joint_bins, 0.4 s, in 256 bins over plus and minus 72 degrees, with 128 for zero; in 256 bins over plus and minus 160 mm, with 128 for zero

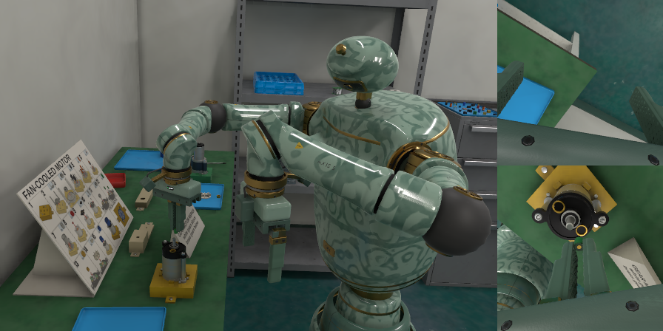R joints 104 19 -91 84 -125 110 -11, 553 -72 159, 0 -1 -100, 65 -76 1, 8. L joints 116 58 -86 108 148 -129 98, 480 287 269, 0 0 -100, 0 100 0, 110. Torso joints 234. Base. Camera 749 907 672, -34 -88 -33, -94 34 5

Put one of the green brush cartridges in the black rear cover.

127 128 128 127 128 127 127 1 128 128 128 128 128 128 128 255 128 128 128 128
